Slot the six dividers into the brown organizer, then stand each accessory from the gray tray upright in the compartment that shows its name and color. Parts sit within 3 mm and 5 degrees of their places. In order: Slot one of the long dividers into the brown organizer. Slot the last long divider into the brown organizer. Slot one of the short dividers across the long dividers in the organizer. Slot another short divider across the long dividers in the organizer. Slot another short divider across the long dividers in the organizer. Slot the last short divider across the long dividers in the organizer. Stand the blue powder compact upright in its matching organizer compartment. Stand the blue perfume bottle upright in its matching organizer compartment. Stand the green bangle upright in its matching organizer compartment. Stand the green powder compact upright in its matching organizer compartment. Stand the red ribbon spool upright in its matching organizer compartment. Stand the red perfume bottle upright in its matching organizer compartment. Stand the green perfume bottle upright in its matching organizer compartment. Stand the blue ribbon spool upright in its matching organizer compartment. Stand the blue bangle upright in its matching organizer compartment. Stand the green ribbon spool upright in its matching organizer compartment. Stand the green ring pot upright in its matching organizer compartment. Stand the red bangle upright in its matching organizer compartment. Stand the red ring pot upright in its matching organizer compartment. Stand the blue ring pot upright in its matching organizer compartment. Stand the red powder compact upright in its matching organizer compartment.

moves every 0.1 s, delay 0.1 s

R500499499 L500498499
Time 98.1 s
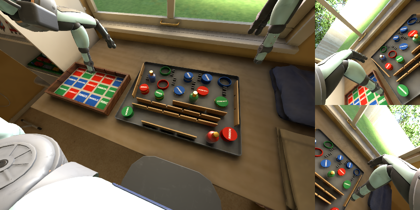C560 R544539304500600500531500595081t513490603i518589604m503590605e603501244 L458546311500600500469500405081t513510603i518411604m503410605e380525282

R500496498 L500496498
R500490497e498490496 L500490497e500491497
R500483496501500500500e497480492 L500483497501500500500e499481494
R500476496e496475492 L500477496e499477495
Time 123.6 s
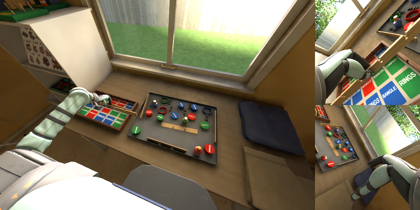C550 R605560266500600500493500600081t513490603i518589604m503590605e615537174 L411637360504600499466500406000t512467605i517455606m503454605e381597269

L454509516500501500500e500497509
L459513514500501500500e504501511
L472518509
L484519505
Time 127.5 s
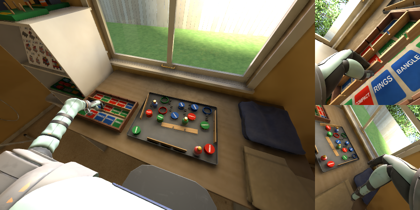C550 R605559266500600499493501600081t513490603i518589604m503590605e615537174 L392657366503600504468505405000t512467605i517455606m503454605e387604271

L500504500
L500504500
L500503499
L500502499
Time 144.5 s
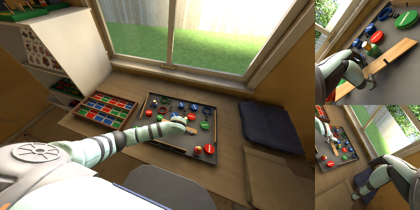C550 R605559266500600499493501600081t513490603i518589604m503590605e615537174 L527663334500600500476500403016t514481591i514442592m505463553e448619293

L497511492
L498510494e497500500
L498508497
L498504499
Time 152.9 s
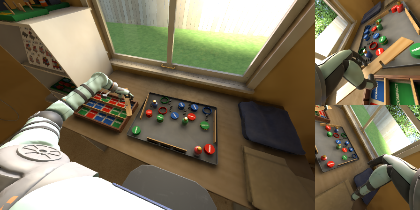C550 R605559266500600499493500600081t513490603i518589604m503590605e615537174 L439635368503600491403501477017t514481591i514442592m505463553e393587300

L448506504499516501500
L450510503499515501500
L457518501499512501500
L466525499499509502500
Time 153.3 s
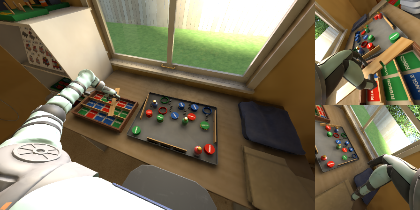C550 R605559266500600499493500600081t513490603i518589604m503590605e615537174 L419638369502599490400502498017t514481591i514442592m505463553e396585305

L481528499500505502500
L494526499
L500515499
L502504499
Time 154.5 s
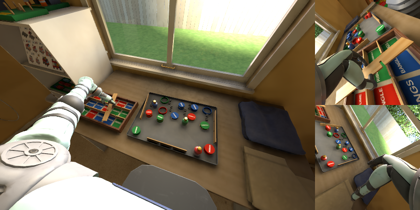C550 R605559266500600499493501600081t513490603i518589604m503590605e615537173 L410651369500599490400501506017t514481591i514442592m505463553e409584314

hold
hold
L501500499499500500500
L501501498e523488517
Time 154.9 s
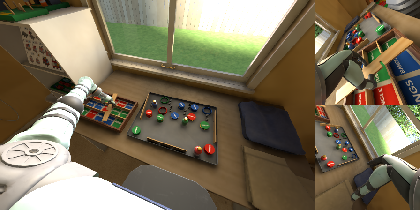C550 R605559266500600499493501600081t513490603i518589604m503590605e615537174 L410651369500599489400501506017t514481591i514442592m505463553e409584314

Li501508496e518491512
hold
hold
hold
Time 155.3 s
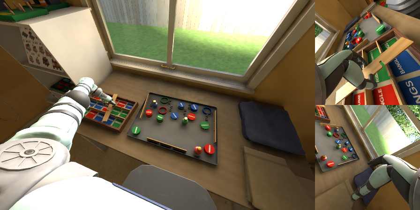C550 R605560266500600499493501600081t513490603i518589604m503590605e615537173 L410652369500599489400501506017t514482591i514442592m505463553e415581319

hold
R500499499
L503500499e486510490
L509499496500500501500e467523474
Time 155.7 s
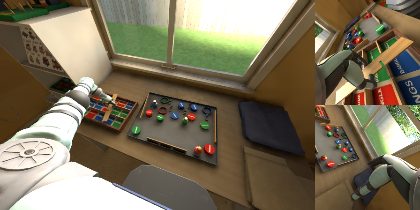C550 R605560266500600499493501600081t513490603i518589604m503590605e615537173 L411653369500599488400501506017t514482591i514442592m505463553e413583317

L512497493500500502500e469523473
L515498491499500501500e482515481
L518501491499500501500
L517504493
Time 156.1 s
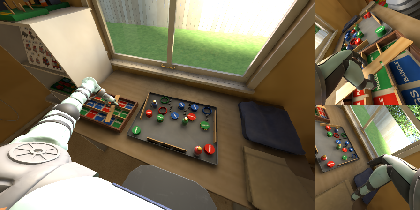C550 R605559266500600499493501600081t513490603i518589604m503590605e615537174 L416652367498599487400498506017t514482591i514442592m505463553e405589309

L513506494
L507507496
L502507498
L500506499
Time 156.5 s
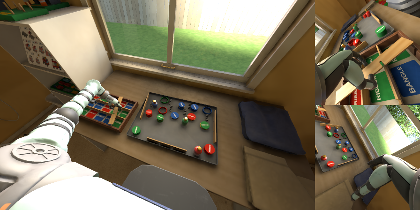C550 R605559266500600499493501600081t513490603i518589604m503590605e615537173 L420656364497599487400498506017t514482591i514442592m505463553e404593306

L500505499500500500500
L500503499
L500501500t500496498i501506498
Lt500499499i500502499
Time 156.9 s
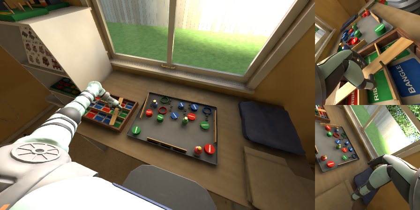C550 R605559266500600499493501600081t513490603i518589604m503590605e615537173 L420658365497599487400498506017t514482591i514442592m505463553e405593307

L500499499t500501500i500499500
Lt500502500
Lt500503500i500498500
Lt500503500i500497500
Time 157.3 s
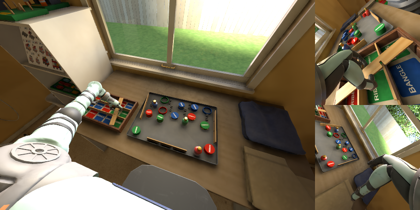C550 R605559266500600499493501600081t513490603i518589604m503590605e615537173 L420658365497599487400498506019t514483591i514441592m505463553e405593307

Lt499505500i499493500m500501503
Lt499505500i499492500m500500505
Lm500500505
Lm500500505
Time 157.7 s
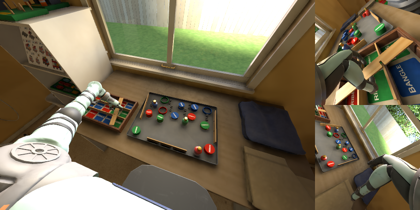C550 R605559266500600499493501600081t513490603i518589604m503590605e615537173 L420658365497599487400498506028t513489591i513433592m505463557e405593307

L500497499m500500504
L500493499m500500504
L500489499
L500483499
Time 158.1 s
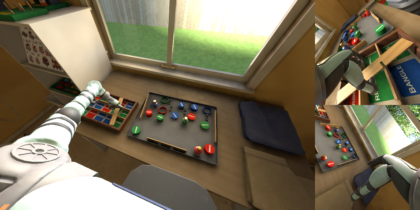C550 R605559266500600499493501600081t513490603i518589604m503590605e615537173 L420657365497599487400498506029t513489591i513432592m505463562e405593306

L500478499
L499476498
L499477499
L500486499
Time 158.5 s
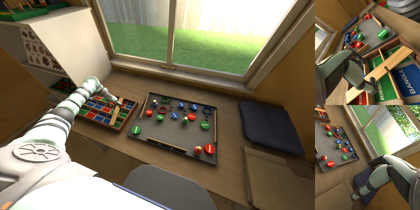C550 R605559266500600499493501600081t513490603i518589604m503590605e615537174 L420647365497599487400498506029t513489591i513432592m505463562e399590304

L500495499
hold
hold
L500498499i500500501
Lt501503506i500495508m500500510
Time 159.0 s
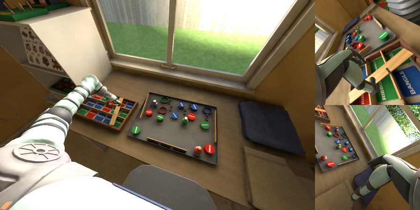C550 R605559266500600499493501600081t513490603i518589604m503590605e615537173 L420646365497599487400498506029t513489591i513432592m505463562e399589304

Lt501510512i502487513m499488529
Lt500517512i503483511m498469539
Lt501517506i504488505m499451531
Lt500511501i503495500m500463514
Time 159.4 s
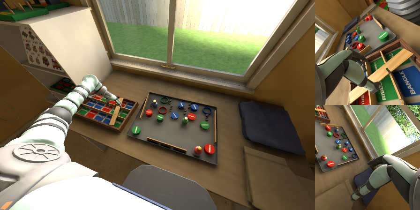C550 R605559266500600499493501600081t513490603i518589604m503590605e615537174 L420646365497599487400498506068t514505604i516413605m504436603e399589304

Lt499505499i502497499m500478501
Lm500489499
hold
hold
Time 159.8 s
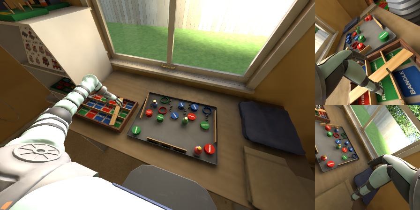C550 R605559266500600499493501600081t513490603i518589604m503590605e615537174 L420646365497599487400498506081t513510603i517411604m504413605e399589304

hold
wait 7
L500491500500496499500t500495501i500504501m500502500
L500485501500491498500t500488501i500511501m500508500
L500487500500487498500t500484501i500515501m500513500
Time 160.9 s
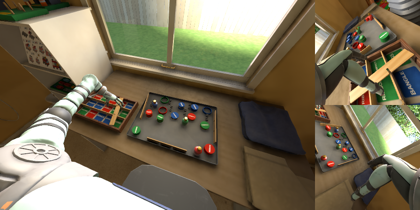C550 R605559266500600499493501600081t513490603i518589604m503590605e615537173 L421643365499599487400499502081t513507604i517413605m504412605e396589302

L500492500501485497500t500487500i500513500m500513500
L500495501501485496500t500488500i500512500m500512500
L500496501501485496500t500494500i500505500m500512500
L500497500502484497500t500494500i500505500m500505500
